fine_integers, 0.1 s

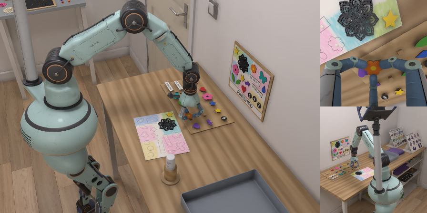R 431 -320 843, 1 0 -100, 98 18 1, 30, tips 0 -24 132, 20 11 132, -20 11 132. Base. Camera -451 -1208 1968, 47 59 -65, 78 -63 -1
43127,-32044,84315,20101,24067,103,3035,0,-2397,13161,1980,1091,13190,-2010,1109,13166,0,0,0

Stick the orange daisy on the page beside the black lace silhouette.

38307,-33543,84915,20620,23622,101,1528,0,-2199,13117,1650,899,13031,-1706,1016,13004,-31,-14,0
